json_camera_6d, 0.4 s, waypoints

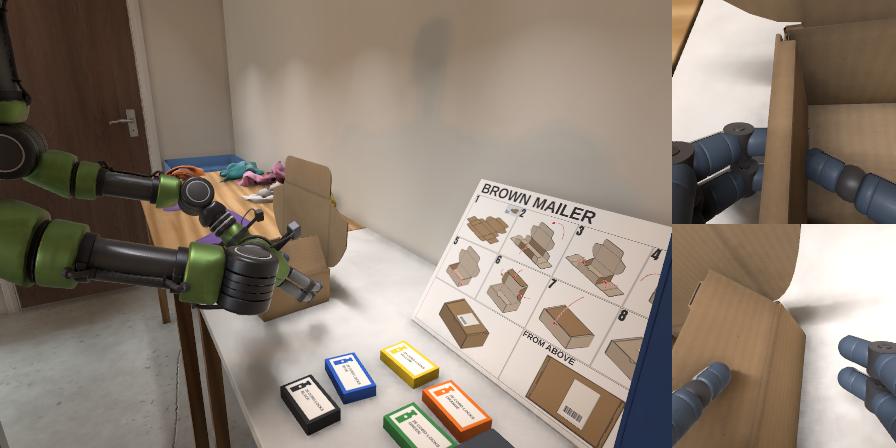R -72 91 778, 41 27 87, 65 58 -48, 72, tips 0 -45 145, 12 44 147, -12 44 146. L -177 91 1049, 45 52 72, 52 51 -69, 4, tips 0 19 128, 12 -4 131, -12 0 129. Base. Camera 1222, -1 -95 -32
{"right": {"position": [-0.072, 0.091, 0.778], "rotation": [0.638, -0.768, -0.063, 0.654, 0.583, -0.483], "gripper": 0.072, "thumb": [0.000, -0.045, 0.145], "index": [0.012, 0.044, 0.147], "middle": [-0.012, 0.044, 0.146]}, "left": {"position": [-0.177, 0.091, 1.049], "rotation": [0.727, -0.686, 0.041, 0.518, 0.508, -0.689], "gripper": 0.004, "thumb": [0.000, 0.019, 0.128], "index": [0.012, -0.004, 0.131], "middle": [-0.012, 0.000, 0.129]}, "base": [0.000, 0.000, 0.000]}

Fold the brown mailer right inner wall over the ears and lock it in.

{"right": {"position": [-0.075, 0.108, 0.829], "rotation": [0.654, -0.755, 0.035, 0.584, 0.475, -0.658], "gripper": 0.074, "thumb": [0.000, -0.047, 0.146], "index": [0.012, 0.043, 0.147], "middle": [-0.012, 0.044, 0.146]}, "left": {"position": [-0.180, 0.102, 1.051], "rotation": [0.703, -0.711, -0.003, 0.522, 0.519, -0.677], "gripper": 0.000, "thumb": [0.000, 0.003, 0.118], "index": [0.012, 0.009, 0.122], "middle": [-0.012, 0.010, 0.122]}, "base": [0.000, 0.000, 0.000]}
